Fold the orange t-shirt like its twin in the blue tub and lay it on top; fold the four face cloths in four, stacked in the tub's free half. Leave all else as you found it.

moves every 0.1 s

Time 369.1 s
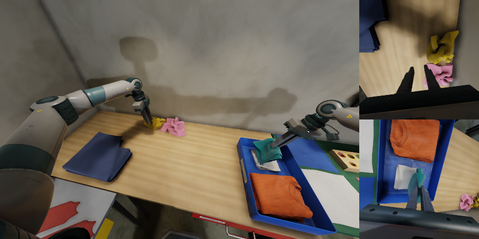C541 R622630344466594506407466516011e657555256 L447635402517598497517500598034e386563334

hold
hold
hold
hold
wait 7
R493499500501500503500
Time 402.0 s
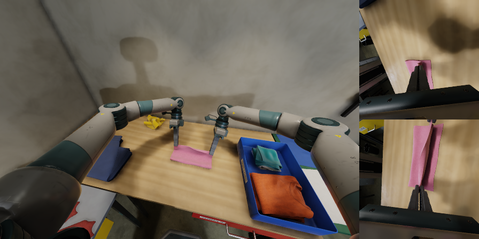C541 R544655349476588458524547585004e610571311 L492656366498587451525548584003e428577344

R502526506492500502500 L501525507493500503500
R500517503 L501517503495500502500
R500509501497499500500
hold
L499500498
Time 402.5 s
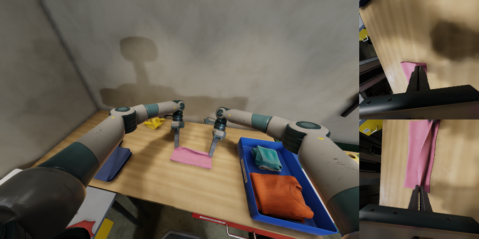C541 R544661351475585453523552582004e603577313 L493661367496585447523553582003e438582344

hold
hold
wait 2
R500499500
hold
hold
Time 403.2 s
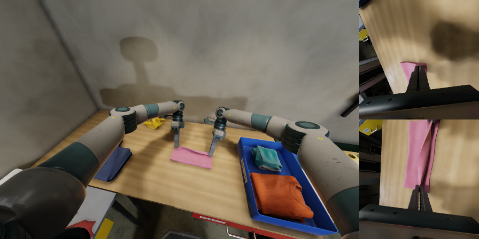C541 R545661351476585453523552582004e603577313 L493661367496585447524553582003e438582344

hold
hold
R500499500499500500500 L499499499498500501500
R501499501497499501500 L498499499497499501500
R503500502496498501500 L498500499496499502500
R503500503496498501510 L498500500496498501510
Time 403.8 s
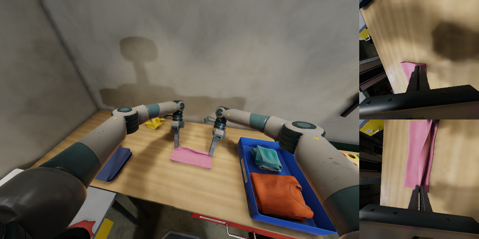C541 R545661352475583450521555581007e601578314 L492662368496583444522555580003e440582344

R503500502497498500505 L498500500497499501506
R502499501499499500500 L499499500499499500511
R501499500501499500508 L500499500501500500500
R500498501502500499513 L500498501503500500506
R501497505506500498500 L501496505506500499500
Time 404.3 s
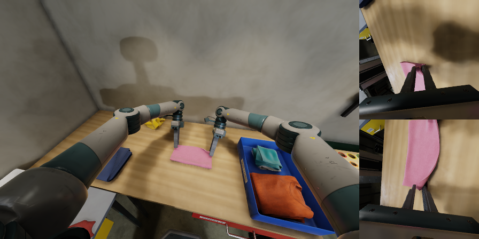C541 R546661353476583449521556581022e599578315 L492662368496583444521556580022e441583343

R502495510510500497500 L502494510510500497500
R503492515514500497500 L503492514513500496500
R504490517515500497500 L504490517515500496500
R504487517515500497500 L504488517515500496500
R505484516515500496500 L504484516516499496500
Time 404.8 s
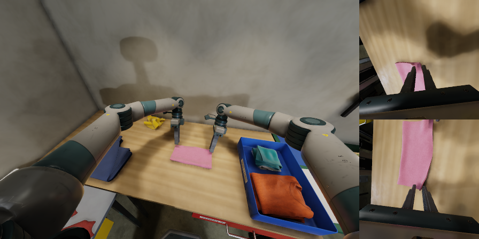C541 R547658359480591465523539589022e604573314 L494659375500591459524540589022e434578345

R505478513516500496500 L502478513516499496500
R505471509517500496503 L500472510516500496503e470476501
R505468505517501496500 L499469507516500495500
R504470503516500497500 L498471505516500495500
R503479501511500498500 L498479503
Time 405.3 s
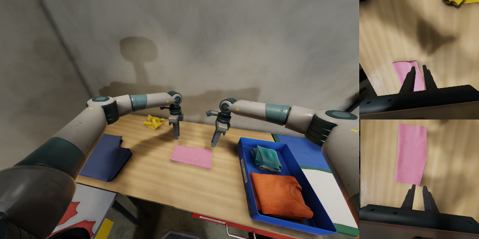C541 R549648363486598486525517595025e613563310 L494649379506598481525517595025e421570345

R501489501506500499500 L499488501506500498500
hold
R500499500
hold
hold
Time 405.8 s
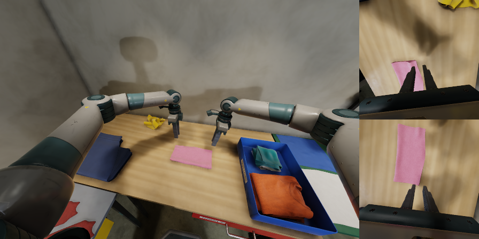C541 R549647363486598490525514596025e615561309 L494647379507598484525514596025e417568345

hold
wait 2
R500499498
L500499499
hold
hold
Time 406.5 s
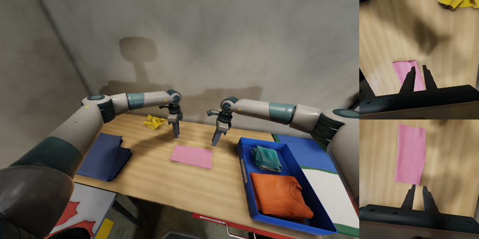C541 R550647363486598490525514596025e616561309 L494647379507598484525514596025e417568345

hold
R497498499501507498500e496496503 L497498501502499499500
R494498499501514497504 L493496503503498499500
R488496499502520496500 L486493506504498498500
R483496498502522496503 L480490508504498498503
R476494498502522496500 L473488511504498498500
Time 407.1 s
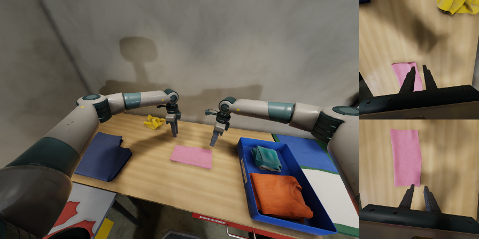C541 R547646363488599493542511590032e614558310 L490646381509599487523511597028e413567344

R472494497501522496500 L469487513504497498500
R468493496501522496500 L464486515504497498500
R466494496501523496505 L462485516504497498503
R464494495502523497500 L461485516504498498500
R464494496502522497503 L462486515504498498500
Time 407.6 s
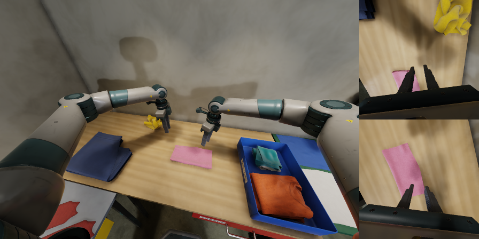C541 R535644362492600498568507573037e607556314 L477640387512599493520504598031e401564340

R466495496502522497500e471493514 L464488514504498499500
R467496496501522496500 L466490513504497499500
R469498496501522496500 L468492512
R469500495501522497503 L470494510
R468503496501522497500 L470495509
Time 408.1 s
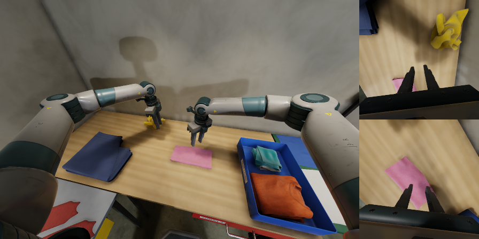C541 R521643361497600501587502549043e595554320 L463637393514599498517500598031e392563337

R467505495500522498500 L470495509500500500503
R465507495500521498500 L470495509
R464508495500521498500 L469496509
R464510495500521498500 L471496508
R465510495500522498504 L471496507
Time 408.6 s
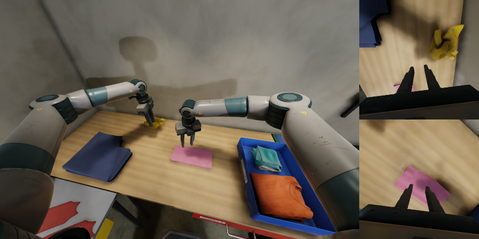C541 R507646359501600501598499522043e581556324 L451636397514599498517500598034e386562334

R468510495500522498500 L473496507
R470509496501522498500 L475497506
R474509496501521498500 L478497505
R478508496501521498503 L483497504
R484506497500521498500 L487498503
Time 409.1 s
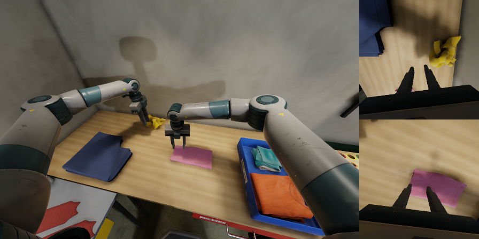C541 R496651358504600501600496492050e568559326 L442635400514599497517500598034e383562332

R489504497500520498500 L492498502
R494501498500515498500 L495498501
hold
hold
hold
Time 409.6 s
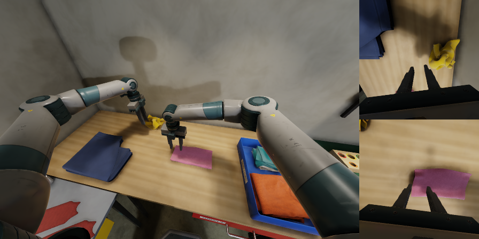C541 R493652358507600499596493473050e564560326 L439635401514599497517500598034e382561331

hold
L501499498
hold
hold
R501499499
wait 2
R501507499
R500515498
R500527498
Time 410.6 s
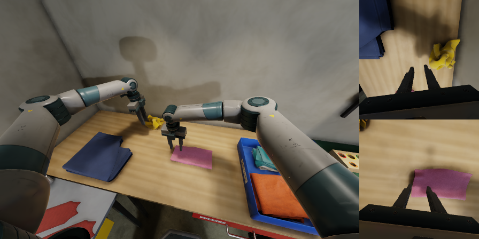C541 R493654358507600499596493473050e563562326 L439635401514599498517500598034e382561331

R499533498499501499500
R500533499
R499528498
R500518499
R500509498
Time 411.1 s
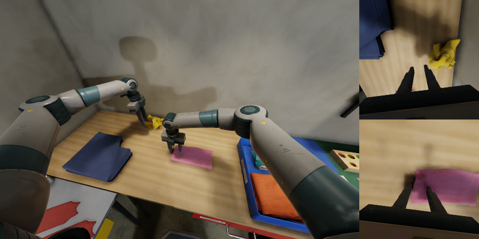C541 R492666358508600498596492472050e560569326 L439635401514599498517500598034e382561331

hold
hold
hold
R503500498500500499490
R505500498500500499481
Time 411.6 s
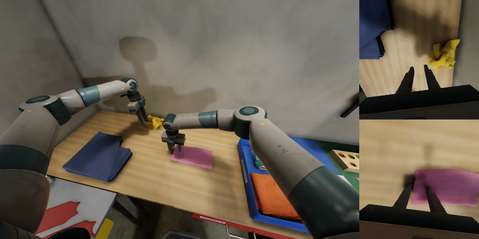C541 R492666358508600498596492472040e560570326 L439635401514599498517500598034e382561331

R507499497499500498500
R508500497499500497490
R509500497499500496500
R508500497499500495490
R508500497499500496500
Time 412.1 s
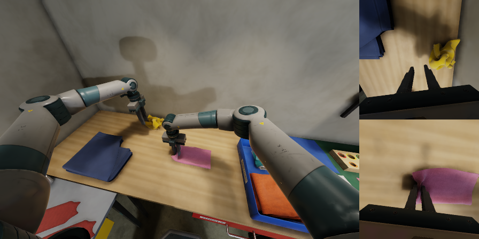C541 R495666357513599497595487472014e559569326 L439635401514599498517500598034e382561331

R508501497499500497500
hold
hold
hold
R503500498500500499493
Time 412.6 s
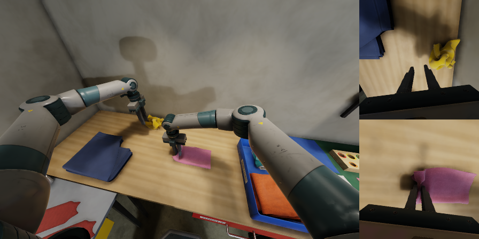C541 R496666357515599496595484473014e559569326 L439635401514599498517500598034e382561331

R502500498500500499493
R502501498500500500495
R502501498500501500495
R502501499500501500495
hold
hold
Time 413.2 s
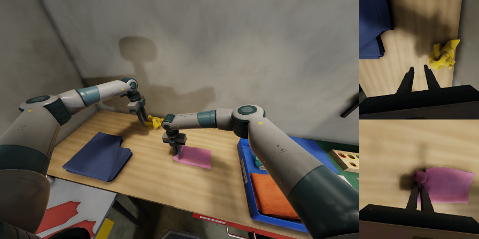C541 R496666357516599496595484472010e558569326 L439635401514599498517500598034e382561331

hold
R504493498
R506485498500499500500e503488502
R509473497
R510465497
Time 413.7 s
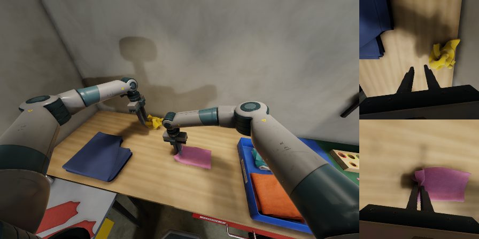C541 R498661356516599497595484473009e560566326 L439635401514599497517500598034e382561331

R512459496
R514459496499499500500
R517458496
R519458495500499501500
R521458495
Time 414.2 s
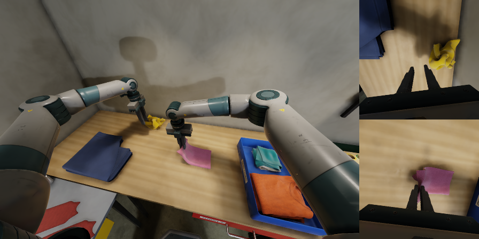C541 R504645355515599497595485474009e568555326 L439635401514599498517500598034e382561331

R522458494500499502500
R524460494
R525462494500499501500
R525464495500499501500
R525467495500499502500
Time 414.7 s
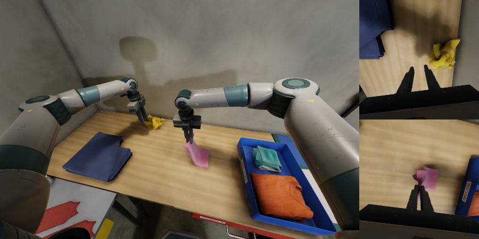C541 R513630353513599498596487475009e580544324 L439635401514599498517500598034e382561331

R526469495
R527470495500500502500
R528471494
R528472494500499502500
R529473495
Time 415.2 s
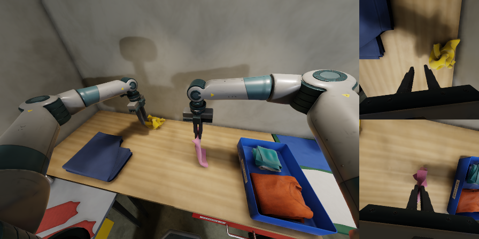C541 R523618352511599498596489475009e592537320 L439635401514599498517500598034e382561331

R530474495500499502500
R531475495
R532475495501499502500
R532475495
R533474495
